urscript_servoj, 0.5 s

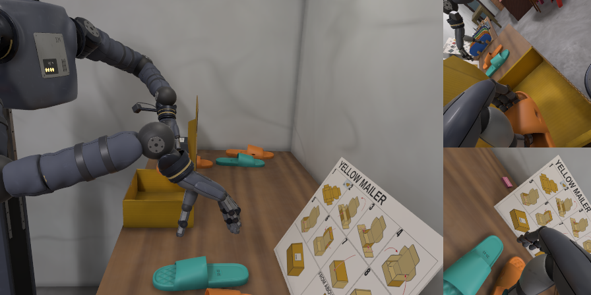R joints 28 27 -22 91 33 -69 -10, 607 -230 143, 6 -12 -99, 88 47 0, 96, tips 15 -10 124, 21 103 125, 4 103 125, -12 104 122, -28 102 103. L joints 37 69 -68 125 69 -40 -29, 374 190 141, 13 3 -99, -23 97 0, 46, tips 15 -11 125, 21 -74 125, 4 -71 125, -12 -78 121, -27 -71 109. Torso joints 819. Base. Camera 753 -928 529, -16 95 -28, 98 18 4
servoj([0.4807, 0.4700, -0.3876, 1.5908, 0.5713, -1.2100, -0.1683]) # right
rq_move(0) # right
set_thumb([0.015, -0.010, 0.124]) # right
set_index([0.021, 0.103, 0.125]) # right
set_middle([0.004, 0.103, 0.125]) # right
set_ring([-0.012, 0.104, 0.122]) # right
set_little([-0.028, 0.102, 0.103]) # right
servoj([0.6430, 1.2086, -1.1904, 2.1809, 1.2084, -0.7048, -0.5097]) # left
rq_move(132) # left
set_thumb([0.015, -0.011, 0.125]) # left
set_index([0.021, -0.074, 0.125]) # left
set_middle([0.004, -0.071, 0.125]) # left
set_ring([-0.012, -0.078, 0.121]) # left
set_little([-0.027, -0.071, 0.109]) # left
set_torso([0.819])
set_base([0.000, 0.000, 0.0000])

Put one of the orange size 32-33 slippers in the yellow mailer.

servoj([0.4797, 0.4703, -0.3875, 1.5941, 0.5707, -1.2113, -0.1667]) # right
rq_move(1) # right
set_ring([-0.012, 0.104, 0.121]) # right
set_little([-0.028, 0.103, 0.104]) # right
servoj([0.7141, 0.9034, -1.1894, 2.0855, 1.0505, -0.8768, -0.3436]) # left
rq_move(171) # left
set_thumb([0.015, -0.019, 0.124]) # left
set_index([0.021, -0.069, 0.124]) # left
set_middle([0.005, -0.066, 0.123]) # left
set_base([0.000, 0.000, -0.0001])
